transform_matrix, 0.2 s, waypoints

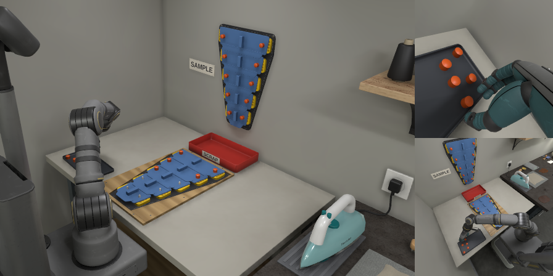R 335 456 50, 0 -1 -100, -16 99 -1, 33, tips 13 17 104, 17 62 105, 4 62 105. Base. Camera -379 -830 809, 66 60 -44, 69 -73 4
matrix: -0.988 -0.155 0.002 0.335 -0.155 0.988 -0.009 0.456 0.000 -0.009 -1.000 0.050; gripper: 0.033; thumb: 0.013 0.017 0.104; index: 0.017 0.062 0.105; middle: 0.004 0.062 0.105
base: 0.000 0.000 0.000

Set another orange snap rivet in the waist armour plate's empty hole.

matrix: -0.971 -0.239 -0.002 0.330 -0.239 0.971 0.000 0.469 0.002 0.001 -1.000 0.038; middle: 0.003 0.062 0.105
